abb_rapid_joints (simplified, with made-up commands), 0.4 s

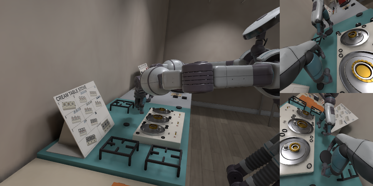R joints 103 48 -80 96 93 -54 -22, 772 -135 106, 1 1 -100, 44 90 1, 33, tips 22 21 141, 23 94 142, 9 55 79. L joints 117 42 -103 95 97 -39 -15, 772 60 79, 1 -2 -100, -45 89 -2, 28, tips 24 -24 133, 25 -91 135, 8 -54 93. Torso joints 423. Base. Camera 480 1355 532, 22 -95 -24, -97 -24 8
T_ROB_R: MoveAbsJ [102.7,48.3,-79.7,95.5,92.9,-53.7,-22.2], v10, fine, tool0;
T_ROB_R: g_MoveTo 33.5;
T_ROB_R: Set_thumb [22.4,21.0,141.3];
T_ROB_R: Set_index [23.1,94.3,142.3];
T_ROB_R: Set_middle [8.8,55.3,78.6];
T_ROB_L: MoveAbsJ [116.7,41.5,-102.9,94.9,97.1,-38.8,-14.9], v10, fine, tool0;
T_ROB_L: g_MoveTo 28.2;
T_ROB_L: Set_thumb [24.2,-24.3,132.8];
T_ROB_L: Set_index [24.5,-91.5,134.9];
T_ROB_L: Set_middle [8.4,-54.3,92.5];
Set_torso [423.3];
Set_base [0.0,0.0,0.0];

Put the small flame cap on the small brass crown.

T_ROB_R: MoveAbsJ [103.7,46.0,-83.0,105.1,79.8,-51.0,-0.7], v300, fine, tool0;
T_ROB_R: g_MoveTo 18.3;
T_ROB_R: Set_thumb [23.3,30.8,139.7];
T_ROB_R: Set_index [24.6,84.7,139.8];
T_ROB_R: Set_middle [8.8,55.4,78.3];
T_ROB_L: MoveAbsJ [109.3,40.5,-96.9,79.4,111.2,-45.4,-43.1], v300, fine, tool0;
T_ROB_L: g_MoveTo 28.4;
T_ROB_L: Set_thumb [24.3,-24.7,132.8];
T_ROB_L: Set_index [24.2,-91.6,134.9];
T_ROB_L: Set_middle [8.4,-54.5,92.2];
Set_torso [424.2];
